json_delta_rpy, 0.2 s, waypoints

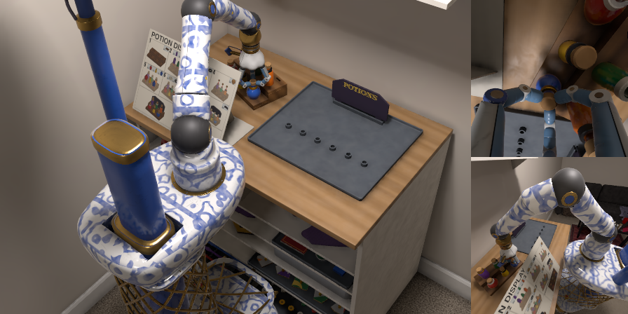R 540 187 77, 1 1 -100, 95 -30 0, 19, tips 0 -19 132, 14 9 132, -15 9 132. Base. Camera -722 -920 1409, 50 49 -71, 64 -76 -7

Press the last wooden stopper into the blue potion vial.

{"arm": {"position": {"x": 0.0, "y": 0.0, "z": -5.4}, "grip": 0.03, "thumb": {"thumb_x": 0.0, "thumb_y": 9.1, "thumb_z": -5.9}, "index": {"index_x": -11.9, "index_y": -6.0, "index_z": -8.1}, "middle": {"middle_x": 13.0, "middle_y": -7.9, "middle_z": -9.0}}, "base": {"forward": 0.1, "left": 0.1, "turn_left": 0.0}}
